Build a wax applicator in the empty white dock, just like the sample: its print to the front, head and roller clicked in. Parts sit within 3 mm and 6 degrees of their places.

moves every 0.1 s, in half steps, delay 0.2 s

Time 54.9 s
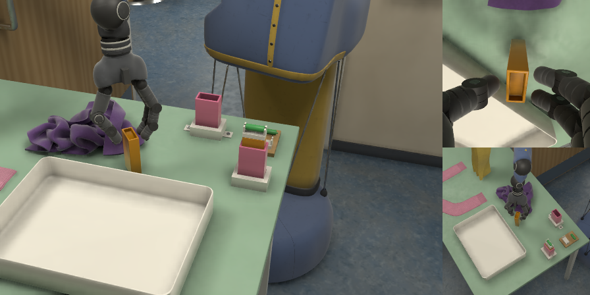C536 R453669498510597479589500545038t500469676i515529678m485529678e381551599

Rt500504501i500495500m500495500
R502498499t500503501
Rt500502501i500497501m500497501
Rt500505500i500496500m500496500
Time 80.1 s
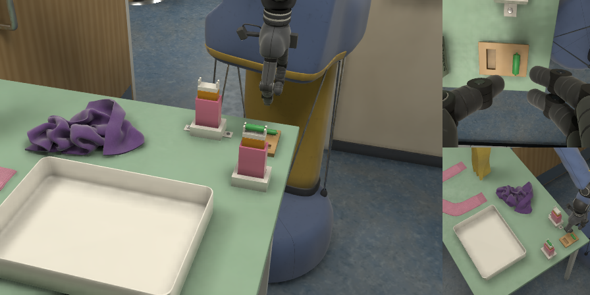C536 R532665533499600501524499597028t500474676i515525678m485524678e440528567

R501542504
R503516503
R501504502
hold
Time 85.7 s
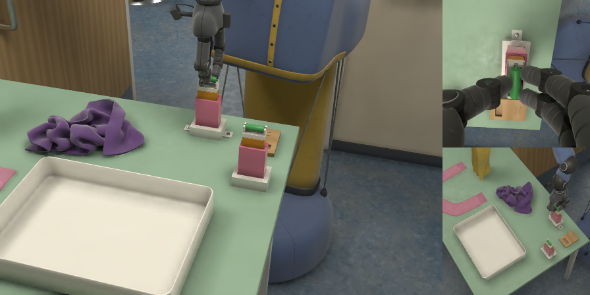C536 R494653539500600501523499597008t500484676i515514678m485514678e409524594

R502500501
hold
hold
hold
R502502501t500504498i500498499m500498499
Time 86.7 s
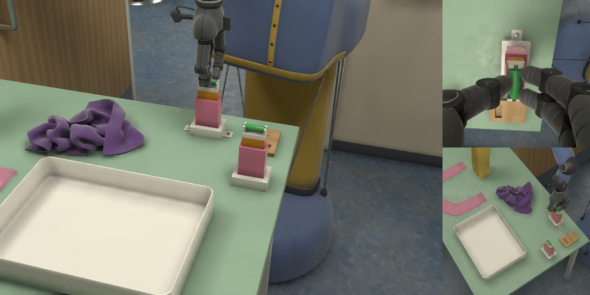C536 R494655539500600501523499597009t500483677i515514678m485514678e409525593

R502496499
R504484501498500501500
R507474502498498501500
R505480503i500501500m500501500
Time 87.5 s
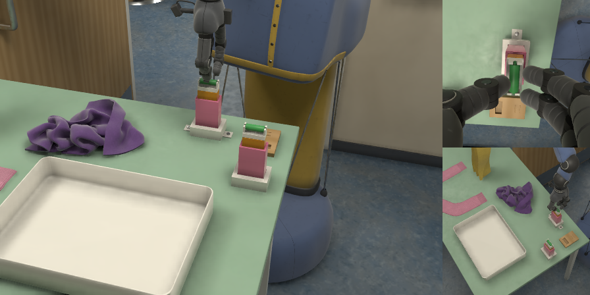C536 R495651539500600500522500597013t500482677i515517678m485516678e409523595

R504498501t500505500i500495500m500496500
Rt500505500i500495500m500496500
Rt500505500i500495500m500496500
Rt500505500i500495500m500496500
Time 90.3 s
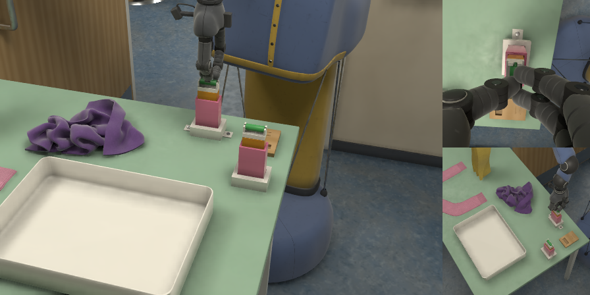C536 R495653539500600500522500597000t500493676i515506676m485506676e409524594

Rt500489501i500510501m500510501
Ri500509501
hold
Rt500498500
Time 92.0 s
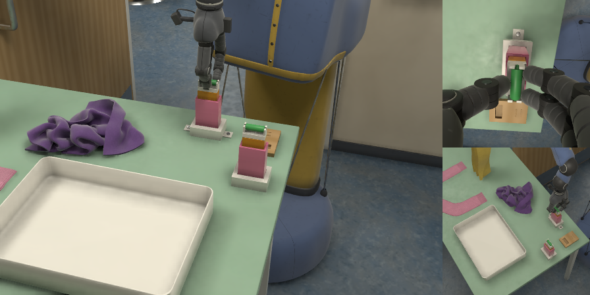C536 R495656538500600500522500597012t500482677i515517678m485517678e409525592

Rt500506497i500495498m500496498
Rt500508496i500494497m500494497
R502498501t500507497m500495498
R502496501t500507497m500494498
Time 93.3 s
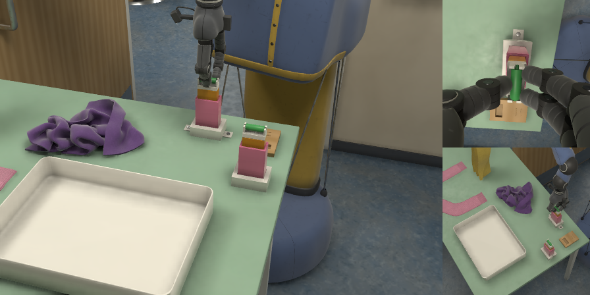C536 R494655539500600500522500597009t500484676i515515678m485515678e409524593

R502496499t500499500i500501500m500501500
R503482503
R504470505
R503476503
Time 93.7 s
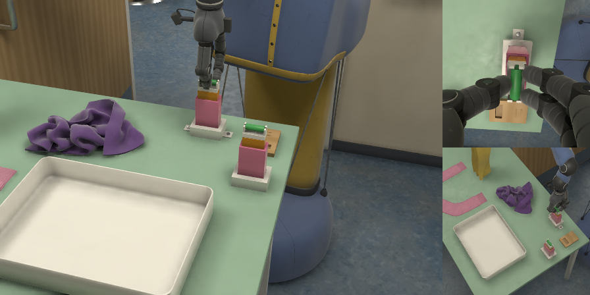C536 R495656538500600500522500597011t500483677i515516678m485516678e409525592

Rt500499500
hold
Rt500503500i500496500m500497500
Ri500495500m500496500
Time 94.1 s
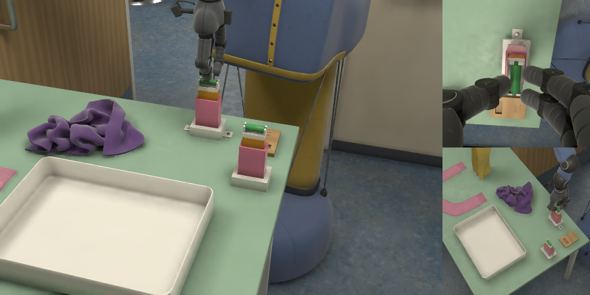C536 R495652539500600500522500597011t500483676i515516678m485516678e409523594

Rt500504500m500496500
Rt500504500i500495500m500496500
Rt500504500i500495500m500496500
Rt500504500i500495500m500496500
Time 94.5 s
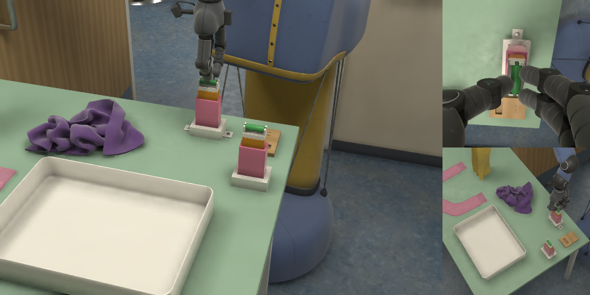C536 R495652539500600500522500597005t500485676i515512678m485513678e409523594

Rt500504500m500496500
R502506501t500502499i500498499m500498499
R502514501t500505498i500496498m500496498e498506494
R502516501t500507497i500494498m500495498
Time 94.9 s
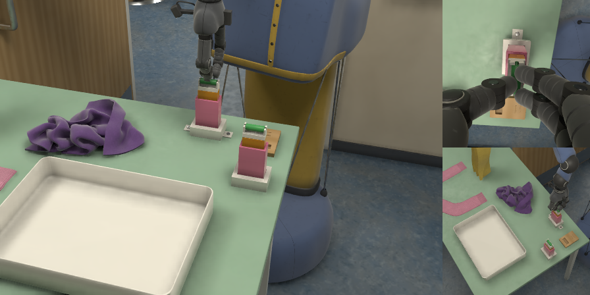C536 R495652539500600500522500597000t500490676i515507678m485509678e409523594

R504518501t500504499i500498500m500498500
R502524499t500503499m500499501
R502530499
R502536499m500500501
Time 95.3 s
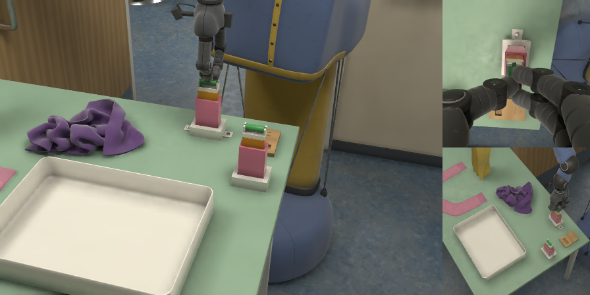C536 R495653539500600500522500597000t500492676i515504676m485505676e410523593

R502540499
R502540499
hold
hold
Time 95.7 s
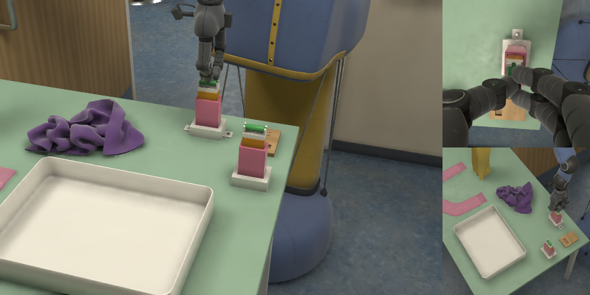C536 R495653539500600499522501597000t500491675i515504675m485505675e409524593

R502530499
R502520499
R502510499
R502500501
R503494503
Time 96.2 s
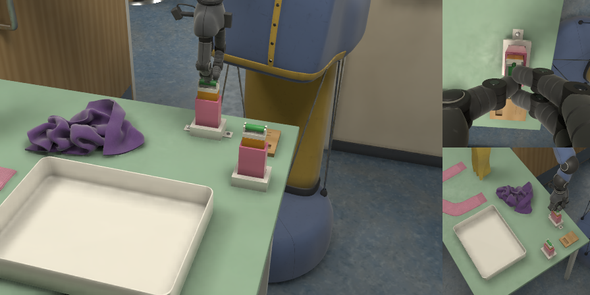C536 R495653539500600500522500597000t500491676i515504675m485505675e410524593

R503490503
Rt500500499i500501500m500502500
Rt500494501i500508501m500507501
Rt500490501i500512501m500510501
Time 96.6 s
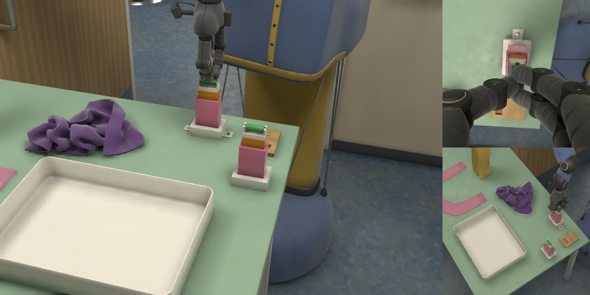C536 R495652539500600500522500597000t500492676i515505677m485506677e409523594

Rm500509501
hold
hold
hold
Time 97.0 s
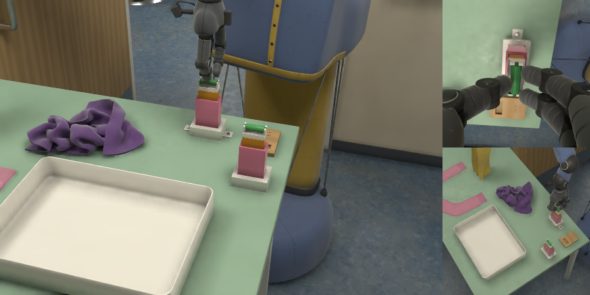C536 R495652539500600500522500597009t500483677i515515678m485514678e409523594

hold
R504508499e501502496
R505518496
R505518496
R502512499
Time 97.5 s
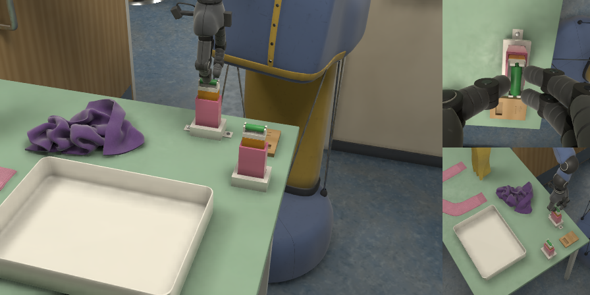C536 R495653539500600500522500597013t500482677i515517678m485517678e410523594

hold
R502500501
Rt500504500i500496500m500496500
Rt500505500i500495500m500495500
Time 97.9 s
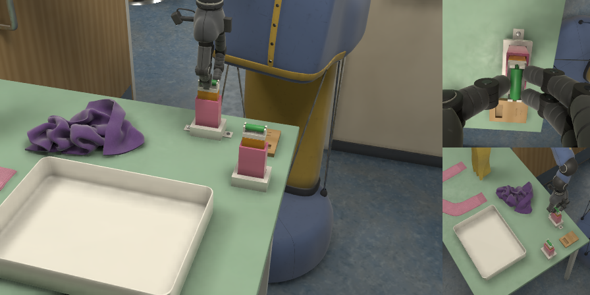C536 R495656538500600500522500597013t500482677i515517678m485517678e410524592

Rt500501500i500499500m500501500
Rt500503499i500498499m500498499
Rt500506497i500496498m500496498
Rt500508496i500494497m500493497
hold
R502496501i500494498m500493498
R502494501
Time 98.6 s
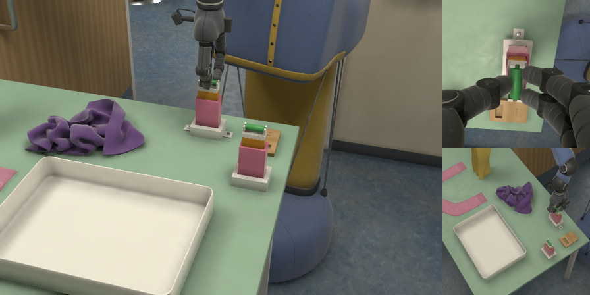C536 R495656538500600500522500597009t500484676i515515678m485516678e410525592

R502492501
R504490499
hold
R502496501
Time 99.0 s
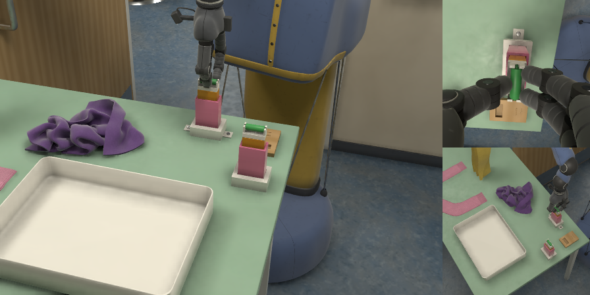C536 R495655538500600500522500597009t500484676i515515678m485515678e410524592

hold
hold
R505498503
hold
R505498503
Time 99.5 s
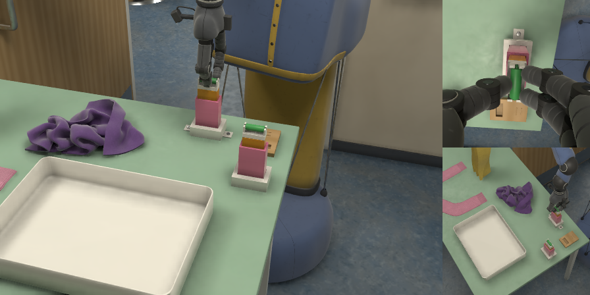C536 R495655538500600500522500597009t500484676i515515678m485515678e410524593

hold
hold
hold
R502502499
R502506499
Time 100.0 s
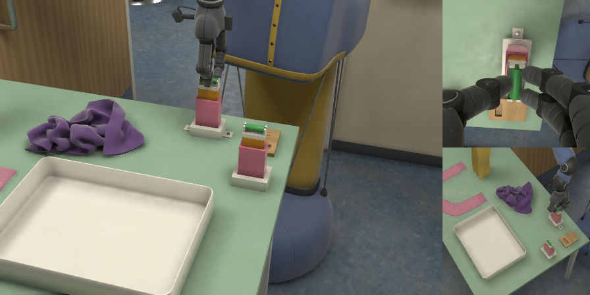C536 R495655539500600500522500597009t500484676i515515678m485515678e410524592

hold
R502500501t500506498i500495498m500496498
Rt500502500i500498500m500499500
Rt500499500i500501500m500501500
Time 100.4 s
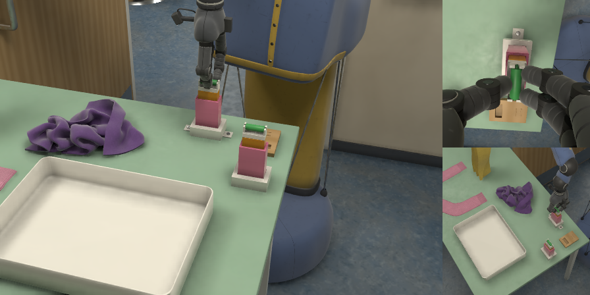C536 R495656538500600500522500597009t500484676i515515678m485515678e410525592

Rt500498500i500502500m500502500
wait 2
R504498501
R505498503
R504498505
hold
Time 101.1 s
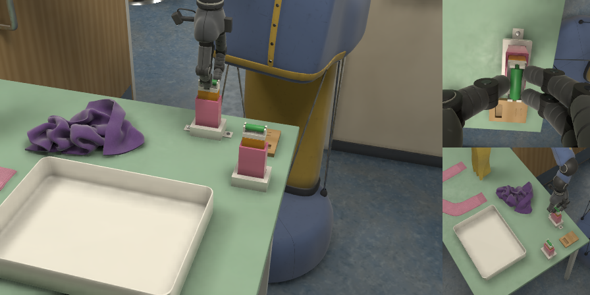C536 R495656539500600500522500597014t500481677i515517678m485517678e410525592

hold
hold
R504482501t500493500i500507500m500507500
R503464503t500496500i500504500m500504500
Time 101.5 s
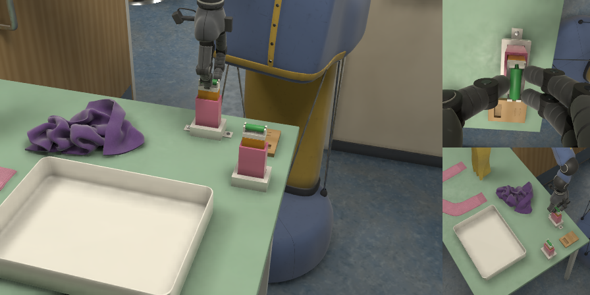C536 R495656539500600500522500597014t500481677i515517678m485517678e409525592

R502444514496500501500t500489500i500512500m500511500e495472543
R501430527494500500500t500497500i500504500m500504500e488464563
R501430543491500498500t500490500i500510500m500510500e479466576
R500438552489502499500t500497500i500503500m500504500e473474578
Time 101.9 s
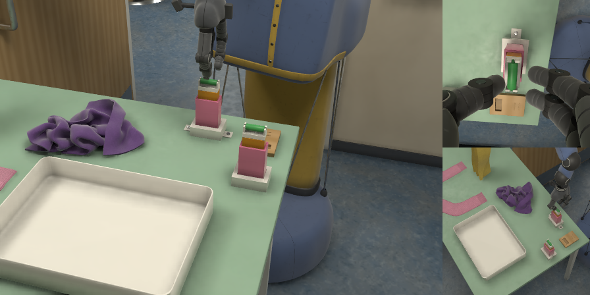C536 R495647541500600498522502597030t500473677i515525678m485525678e409521597

R499456544490500501500t500492500i500508500m500508500
R503472528
R505488511500500500500
Rm500502500
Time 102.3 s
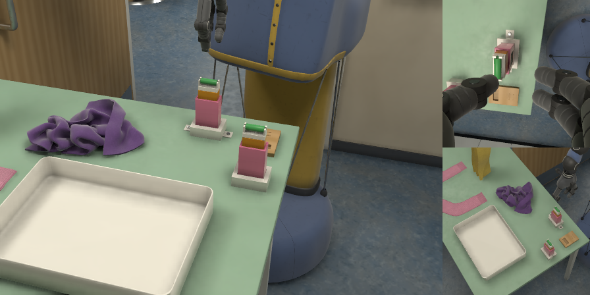C536 R494635551500599490522510597044t500466677i515532678m485532678e405514613

Ri500501500
R502498501500500500500
hold
hold
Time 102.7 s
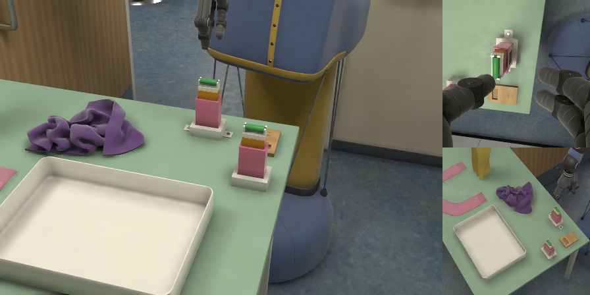C536 R495635551501600490523510597049t500463677i515535678m485535678e405514614

R502498501
hold
hold
hold
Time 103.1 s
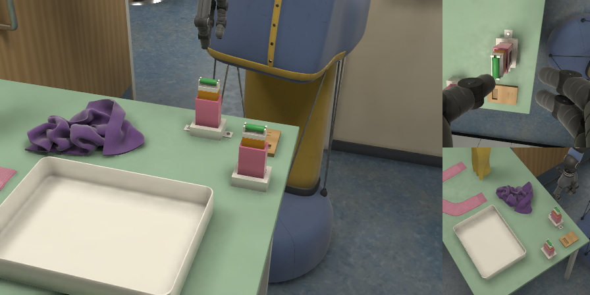C536 R495635551501599490523510597049t500463677i515535678m485535678e405514615

hold
hold
hold
hold
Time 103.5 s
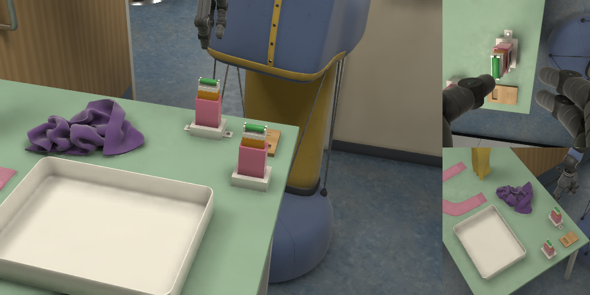C536 R495635551501599490523510597049t500463677i515535678m485535678e405514615

done
